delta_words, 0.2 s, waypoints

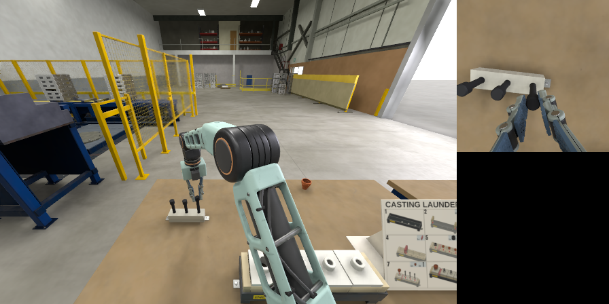R -145 504 528, 0 100 0, 93 0 37, 20. Base. Camera 654, 0 46 89, 100 0 0

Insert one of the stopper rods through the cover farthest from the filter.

R right 13 up 43 away 2 tipaway 0 close 8 B500500500
